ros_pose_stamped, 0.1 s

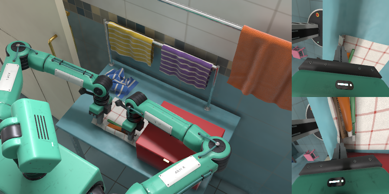R 442 -49 54, -28 1 -96, 96 2 -28, 2. L 437 117 54, -28 0 -96, 96 2 -28, 2. Base. Camera -87 -480 1328, 48 31 -82, 53 -85 -1
right_pose: {position: {x: 0.4418, y: -0.0488, z: 0.0538}, orientation: {x: -0.692, y: -0.708, z: 0.096, w: 0.102}}
right_gripper: {position: 0.0016}
left_pose: {position: {x: 0.4367, y: 0.1168, z: 0.0538}, orientation: {x: -0.693, y: -0.706, z: 0.099, w: 0.103}}
left_gripper: {position: 0.0016}
base: {forward: 0.0000, left: 0.0000, turn_left: 0.000}

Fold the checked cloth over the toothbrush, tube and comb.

right_pose: {position: {x: 0.4509, y: -0.0484, z: 0.0547}, orientation: {x: -0.689, y: -0.705, z: 0.115, w: 0.119}}
right_gripper: {position: 0.0000}
left_pose: {position: {x: 0.4463, y: 0.1170, z: 0.0546}, orientation: {x: -0.691, y: -0.704, z: 0.114, w: 0.120}}
left_gripper: {position: 0.0000}
base: {forward: 0.0000, left: -0.0003, turn_left: 0.000}
